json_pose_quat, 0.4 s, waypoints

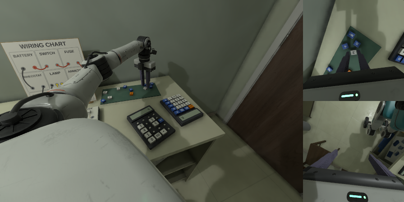R 300 -410 325, 0 0 -100, 0 100 0, 128. L 521 576 38, 0 0 -100, 23 -97 0, 31. Base. Head 49 40. Camera 126 64 437, 51 57 -64, 75 -66 0
{"right": {"position": [0.300, -0.410, 0.325], "rotation": [0.000, 0.000, 1.000, 0.000], "gripper": 0.128}, "left": {"position": [0.521, 0.576, 0.038], "rotation": [0.001, 0.993, 0.115, -0.001], "gripper": 0.031}, "base": [0.000, 0.000, 0.000], "head": [0.849, 0.699]}

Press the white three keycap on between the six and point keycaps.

{"left": {"position": [0.521, 0.576, 0.027], "rotation": [0.000, 0.992, 0.123, -0.001]}}
